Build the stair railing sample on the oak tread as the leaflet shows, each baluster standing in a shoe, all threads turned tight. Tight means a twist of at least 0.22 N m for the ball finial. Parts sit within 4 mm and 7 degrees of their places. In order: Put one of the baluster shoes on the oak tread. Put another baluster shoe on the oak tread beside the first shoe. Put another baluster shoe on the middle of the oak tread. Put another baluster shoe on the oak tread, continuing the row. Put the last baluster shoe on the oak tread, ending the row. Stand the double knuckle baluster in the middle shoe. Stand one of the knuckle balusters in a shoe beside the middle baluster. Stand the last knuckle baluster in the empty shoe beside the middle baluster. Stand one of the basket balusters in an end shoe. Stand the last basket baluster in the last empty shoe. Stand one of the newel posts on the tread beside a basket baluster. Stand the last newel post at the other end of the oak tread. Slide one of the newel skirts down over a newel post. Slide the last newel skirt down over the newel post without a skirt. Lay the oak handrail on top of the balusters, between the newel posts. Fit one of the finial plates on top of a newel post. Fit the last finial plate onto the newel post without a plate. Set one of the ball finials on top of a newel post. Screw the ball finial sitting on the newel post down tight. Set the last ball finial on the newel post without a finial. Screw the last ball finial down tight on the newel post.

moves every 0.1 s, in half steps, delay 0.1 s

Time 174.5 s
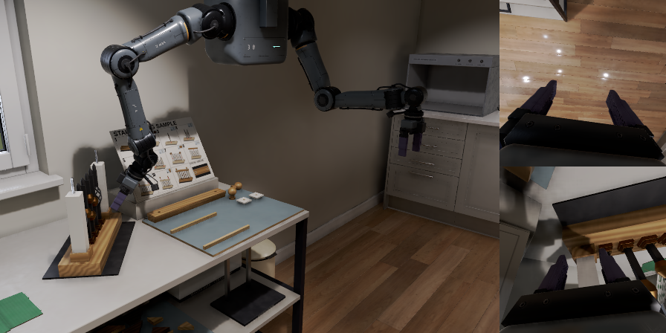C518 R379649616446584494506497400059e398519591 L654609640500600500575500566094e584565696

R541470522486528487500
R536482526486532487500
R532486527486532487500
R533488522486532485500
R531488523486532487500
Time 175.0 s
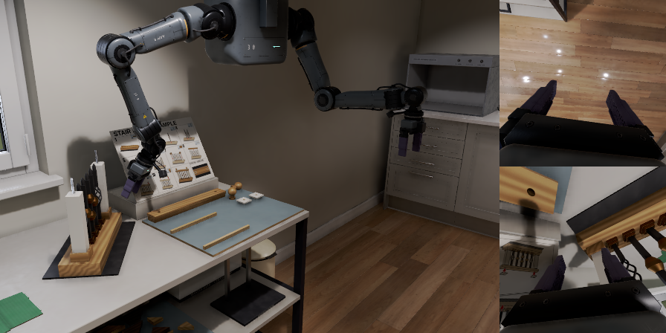C518 R389644622454589497480486403068e397513590 L654609640500600500575500566094e584565697

R531488525486532487500
R533490524488532487500
R531490525489534489500
R533490522489534489500
R533492524489532489500
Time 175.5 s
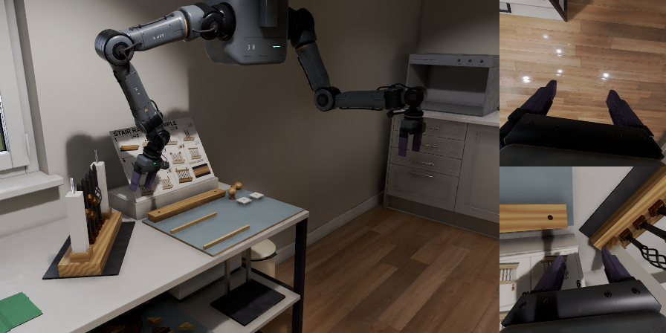C518 R398640629464593499448479417068e396511590 L654609640500600500575500566094e584565697

R531492523489532489500
R531494523489534490500
R531494523489534490500
R531494523489534490500
R531494523491534490500
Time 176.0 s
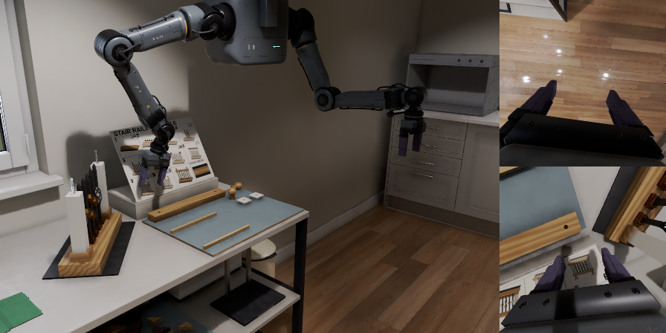C518 R407638636474597499421478443068e395511592 L654609640500600500575500566094e584565696

R531496523491536490500
R531498523492536492500
R531498525494534491500
R531498523494534491500
R530498521494536493500
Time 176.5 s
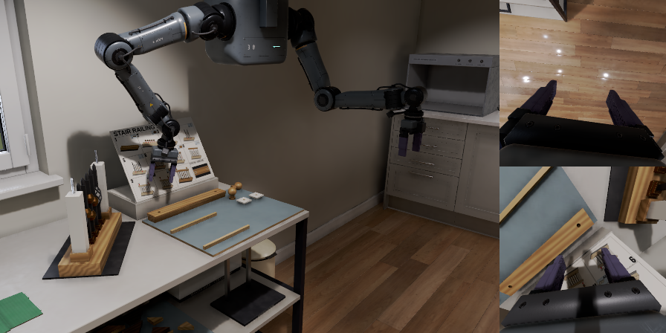C518 R416637642482598499405482474068e394514595 L654609640500600500575500566094e584565696

R530500521494536493500
R531500523494536491500
R529500523496536493500
R529502523496536493500
R530502521496536493500e500522515
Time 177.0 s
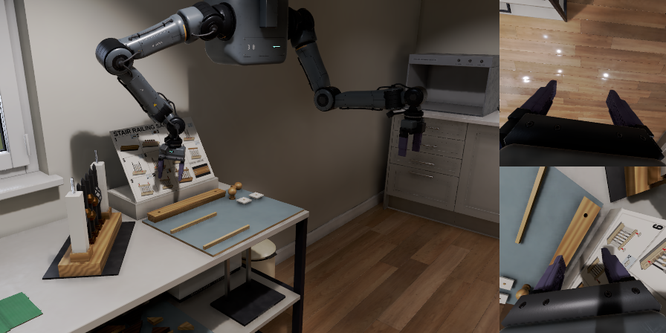C518 R424637648488599499401488510068e393519599 L654609640500600500575500566094e584565697

R529502523496536493500e502522514
R530504519496536493500e498520517
R528506521498536494500
R528506521498536494500
R528504521498536492500
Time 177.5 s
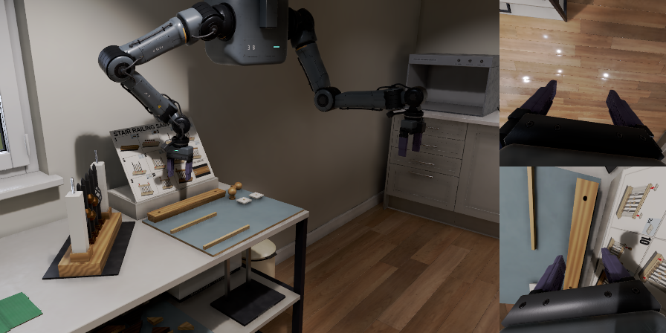C518 R431638653493600500409494540068e393524603 L654609640500600500575500566094e584565696

R528504521500534492500
R526504520500532494500
R521504515499528496500
R515504510499518496500
R508502506499510498500
